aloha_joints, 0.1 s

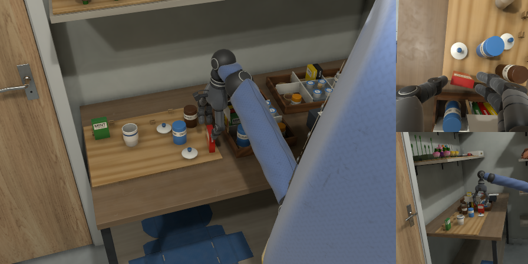R joints 12 -7 31 107 -14 -109 16, 675 -422 112, 14 7 -99, 83 -55 8, 61, tips 0 -43 177, 15 41 178, -15 41 178. Torso joints 932. Base. Camera 2 521 1021, 48 -62 -63, -80 -60 -2
[0.210, -0.120, 0.538, 1.874, -0.237, -1.908, 0.275, 0.40, 0.000, -0.043, 0.177, 0.015, 0.041, 0.178, -0.015, 0.041, 0.178, 0.932, 0.000, 0.000, 0.000]

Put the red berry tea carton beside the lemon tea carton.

[0.197, -0.119, 0.537, 1.853, -0.236, -1.876, 0.277, 0.40, 0.000, -0.042, 0.177, 0.015, 0.041, 0.178, -0.015, 0.041, 0.178, 0.932, 0.000, 0.000, 0.000]
